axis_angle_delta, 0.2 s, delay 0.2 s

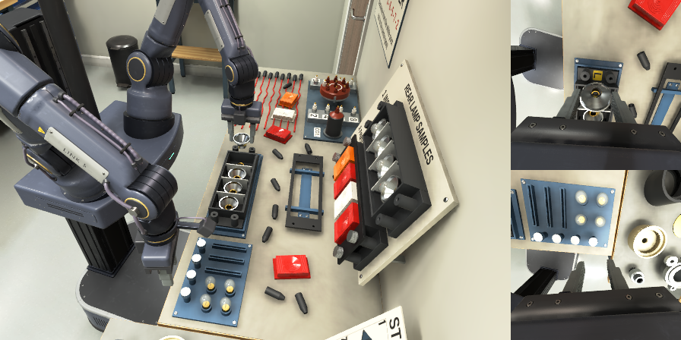R 403 -347 133, 0 0 -100, 34 -94 1, 37. L 378 150 107, 0 0 -100, 98 18 0, 52. Base. Camera 681 -679 773, -22 71 -67, 95 31 2

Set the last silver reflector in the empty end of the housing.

right position: 0.0 -0.1 0.0
left position: 0.7 -3.2 -3.2; rotation: 0.00 0.11 -0.99 0.8; gripper: 4.2
base: 0.0 0.0 0.0
